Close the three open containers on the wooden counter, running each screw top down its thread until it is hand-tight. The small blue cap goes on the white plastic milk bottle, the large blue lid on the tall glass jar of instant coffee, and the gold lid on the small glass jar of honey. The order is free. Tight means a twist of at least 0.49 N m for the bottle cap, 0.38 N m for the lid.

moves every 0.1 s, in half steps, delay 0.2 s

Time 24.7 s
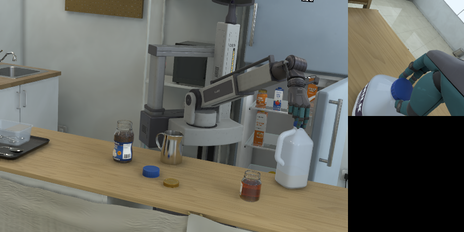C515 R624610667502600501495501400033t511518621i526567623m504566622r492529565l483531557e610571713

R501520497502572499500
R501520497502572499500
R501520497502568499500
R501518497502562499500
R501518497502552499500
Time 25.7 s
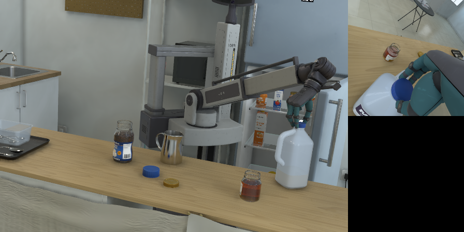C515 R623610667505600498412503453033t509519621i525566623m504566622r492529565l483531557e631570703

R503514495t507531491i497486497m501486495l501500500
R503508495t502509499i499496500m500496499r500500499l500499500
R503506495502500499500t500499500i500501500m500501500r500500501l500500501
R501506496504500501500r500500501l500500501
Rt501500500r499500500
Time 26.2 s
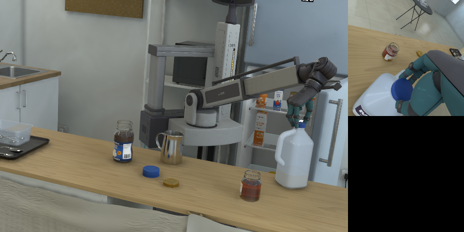C515 R624610667504600498411503455034t509518622i526567623m505567622r492529565l483531556e632570702

R499500498t501500500i500501500m500501500r500500499
R499490498503500501500t501497500i500503500m500503500
R501482497503498501500t503496500i500510500m500508500r500500503l500500502
R501478497503478501500t505494500i499512500m501511500r499501507l500500509
R499480498500454500500t504494500i498512500m502512500r499501506l500500506
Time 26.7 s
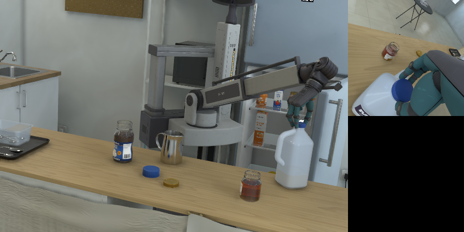C515 R624609667503600501411503455039t509515622i526569623m504570623r492529565l483531557e632569701

R499488498500428500500t503495500i498510500m502510500l500500506
R499496498500410500500t501498500r500501503l500501506
R502500499500400500500t501500500r500501503
R500500500497398499500r500501503l500502505
R499500498497398499500r500501503l500501502
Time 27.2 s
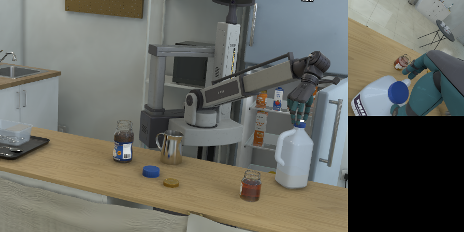C515 R624606667501600503441503419063t514507622i524586623m506585623r491530573l483531565e625566708

R499500498499398498500l500501502
R501500497499398496500l500501502
R501500497499398496500
R499500498499396496500l500500501
R499500498499398496500
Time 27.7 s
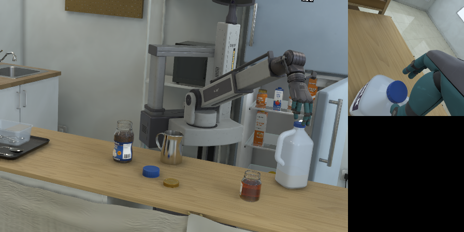C515 R625606667498600502528503404063t515508622i524587623m506586623r492531578l482532570e604566711

R499500498501406496500
R501502497501416497500
R501502497501434497500
R499500498501452497500
R499500498501474497500
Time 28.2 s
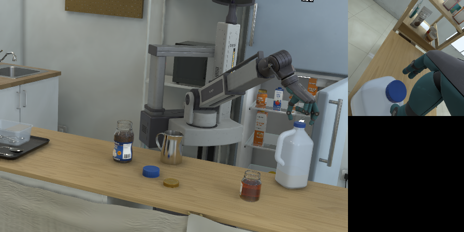C515 R625606667498600500591501459063t515508622i524587623m506586623r492532579l482532570e592566696

R499500498502490499500
hold
hold
hold
hold
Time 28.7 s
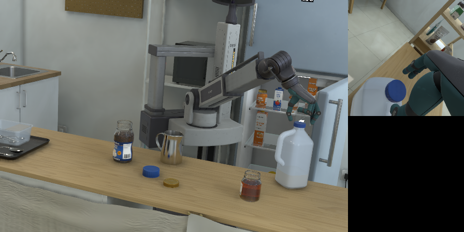C515 R625605667499600500598501481063t515508622i524587623m506586623r492532579l482532570e591566689

hold
R500502500
hold
hold
R499500498
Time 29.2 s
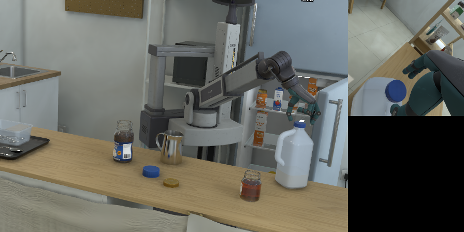C515 R625606667499600500598501480063t515508622i524587623m506586623r492532579l482532570e591566690

hold
R498506501t500502500i500499500m500497500
R495516504499500498500t500503500i500498500m500495500
R495520504t500503500i500498500m500495500
R497518503t500503500i500497499m500495500
R500510500t500503500i500497500m500495500
R499504498t500503500i500496500m500495500
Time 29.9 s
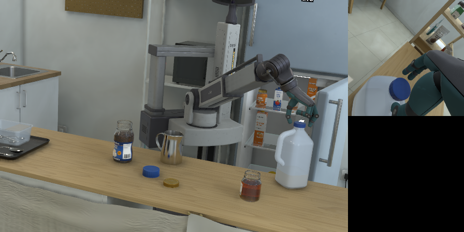C515 R625609668500600500598500480057t515511622i524585623m506581623r492532579l482532570e590569691

Rt500503500i500494500m500495500
Rt500503500i500496500m500495500
R500500500t500503500i500496500m500495500
Rt500503500i500495500m500495500
Rt500503500i500495500m500495500
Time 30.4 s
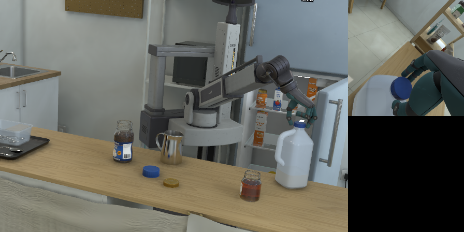C515 R625610668500600500598500480046t515515622i523578623m506574623r492532579l482532570e590570691

Rt500503500i500495500m500501500
Rt500504500i500495500
Rt500499500i500495500
Rt500507499m500494499r500500499
R499504498t502523494i499488498m500486496r500499496l501500497
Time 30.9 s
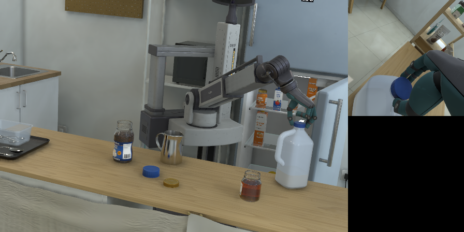C515 R625610668500600500598500480039t515518622i524572623m506573623r492532579l482532570e590570691

Rt504537487i498481495m499480493l502499496
Rt504539484i497479494m499480492r500499496
Rt504540484i497478494m499479492r500499496l501499496
Rr500499496l501499496
Rt504539483r500499496l501499496
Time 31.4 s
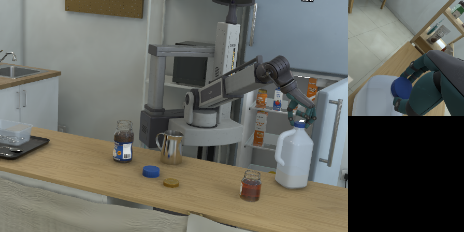C515 R625610668500600500598500480034t515521622i524570623m505570623r492531575l483531566e590570691

R497506499r500499496l501500496
R499510498r500499496l501500497
R499514498
R499516498r500499496l500500498
R499516498500508500500
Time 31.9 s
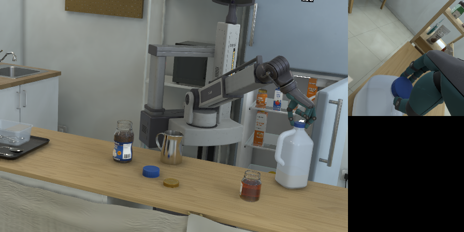C515 R625610668500600500598500480034t515521622i524570623m505570623r492529569l484530560e590571691

R499518498501522502500i497477494r500500496l500501498
R501518496503540501500
R501518496503556501500
R499518496501566502500i498478494m500479491r500500497
R499520498501570502500
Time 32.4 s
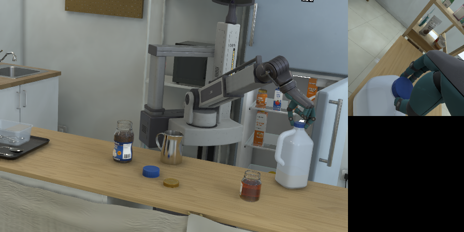C515 R625610668501600500592500461034t514521621i524570623m505569623r492529565l483531557e590571695

R499520498501572502500
R501518497501572502500
R501520497500572500500
R499520498500570500500
R499518498503570501500
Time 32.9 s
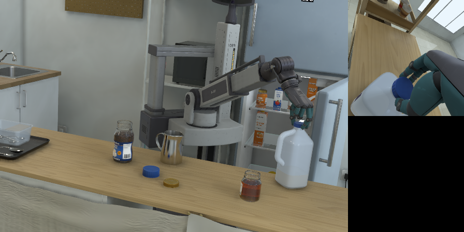C515 R625611668500600500552500415033t512521621i526569623m505569622r492529564l483531557e597572708

R501518497503572501500
R501520497503572501500
R501520497502570499500
R501518497502570499500
R501518497502570499500
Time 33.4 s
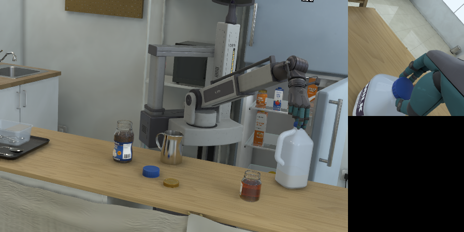C515 R625611668502600500492500400033t511521621i526568623m505569622r492529564l483531557e610572714

R501520497502568499500
R501520497502564499500
R499520498502554499500
R501520497502540499500
R501520497502526499500
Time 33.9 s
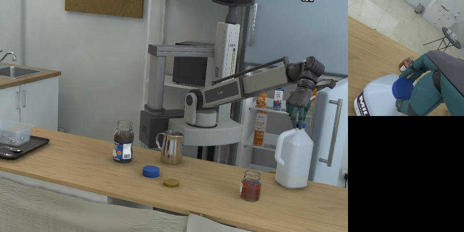C515 R624611667503600499438501422033t510521621i526568623m505569622r492529564l483531557e624571711

hold
hold
hold
R501514497505500503500t505521495i497490498m500489497r500500499
R501508497508502504500t499500500i499500500m500499500r500500499
R501506497t500499500i500501500m500501500r499500500
